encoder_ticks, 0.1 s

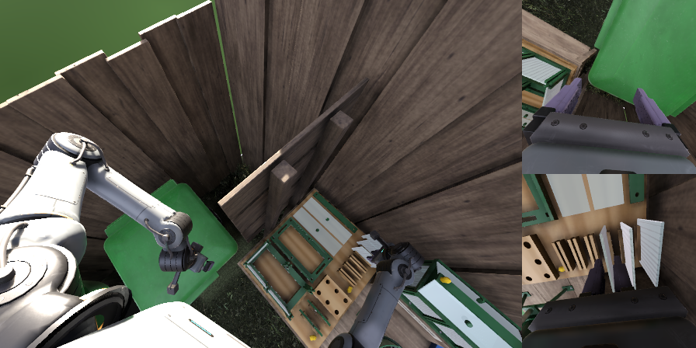R joints 8 1 18 72 6 -80 84, 446 -376 120, 0 0 -100, 95 -31 0, 20. L joints 51 57 -121 136 -49 -58 152, 110 230 235, 0 0 -100, 0 100 0, 94. Torso joints 760. Base. Camera 211 28 1020, 35 19 -92, 48 -88 0
2136,2061,2254,2871,2118,1136,3005,20,2629,2697,677,3590,1492,1391,3774,94,760,0,0,2048

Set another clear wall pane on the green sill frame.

2138,2063,2250,2851,2120,1158,3006,20,2629,2697,677,3590,1492,1391,3774,94,760,0,0,2048
